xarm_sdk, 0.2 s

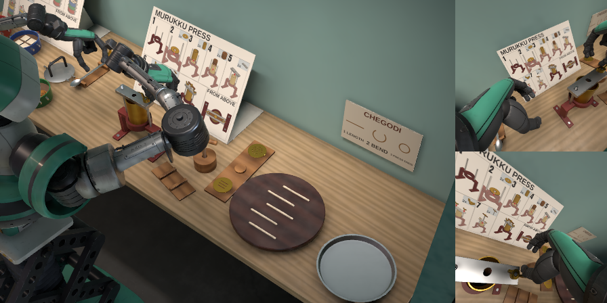R 498 -81 220, 0 0 -100, 95 -30 0, 38, tips 18 23 124, 24 75 125, 6 76 125, -10 40 66, -21 40 59. L 480 173 224, -8 -38 -92, -98 20 0, 44, tips 15 -17 124, 23 -76 125, 6 -76 125, -10 -40 66, -21 -39 60. Base. Camera -408 -1111 1445, 51 44 -74, 62 -78 -4
right.set_servo_cartesian([497.7, -81.5, 219.7, -179.9, 0.2, 72.3])
right.set_gripper_position(334)
right.move_thumb(17.5, 22.8, 123.6)
right.move_index(24.2, 75.4, 125.2)
right.move_middle(6.0, 75.7, 124.9)
right.move_ring(-10.0, 39.9, 65.8)
right.move_little(-21.2, 39.6, 59.4)
left.set_servo_cartesian([479.9, 173.2, 223.8, 179.8, -22.7, -101.6])
left.set_gripper_position(391)
left.move_thumb(14.7, -17.0, 124.3)
left.move_index(23.3, -76.3, 125.4)
left.move_middle(6.3, -76.2, 125.2)
left.move_ring(-10.1, -40.1, 66.2)
left.move_little(-21.1, -38.7, 59.8)
base.move(0.0, 0.0, 0.0)

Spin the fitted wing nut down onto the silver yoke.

right.set_servo_cartesian([478.9, -75.3, 218.6, -179.9, 0.2, 72.3])
right.set_gripper_position(358)
right.move_thumb(12.5, 19.8, 124.6)
right.move_index(24.1, 75.5, 125.2)
right.move_ring(-10.1, 39.9, 66.0)
right.move_little(-20.8, 39.6, 59.4)
left.set_servo_cartesian([479.5, 172.9, 224.1, 179.8, -22.7, -101.6])
left.set_gripper_position(392)
left.move_thumb(14.8, -16.9, 124.3)
left.move_index(23.3, -76.4, 125.4)
left.move_middle(6.3, -76.5, 125.1)
left.move_ring(-10.1, -39.8, 65.4)
left.move_little(-20.8, -38.6, 59.8)
base.move(-0.1, -0.1, 0.0)
